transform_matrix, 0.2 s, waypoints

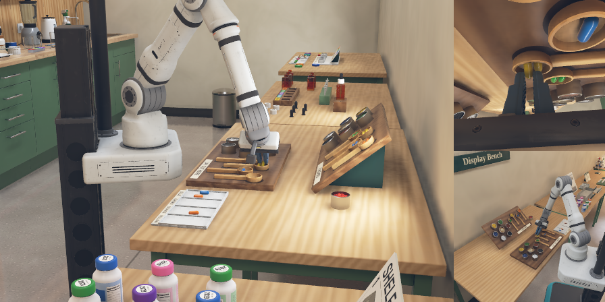R 405 -188 49, 25 65 -72, -94 35 -1, 9. Base. Camera 58 -1883 541, 13 96 -26, 99 -14 -1
matrix: -0.245 -0.938 0.245 0.405 -0.675 0.346 0.652 -0.188 -0.696 -0.006 -0.718 0.049; gripper: 0.009
base: 0.000 0.000 0.000

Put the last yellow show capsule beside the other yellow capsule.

gripper: 0.014
